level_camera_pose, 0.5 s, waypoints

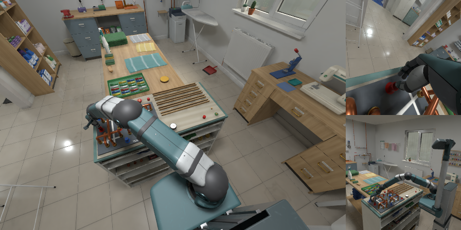R -506 718 489, 0 100 0, -84 0 55, 15, tips 15 32 124, 24 62 126, 7 62 125. Base. Head -21 51. Camera 792, 0 78 62, 100 0 0
R373680372500600500416500555015t500500500i500500500m500500500 B500500500 E500500

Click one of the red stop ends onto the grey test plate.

R374680372500600500417500556017t500497501
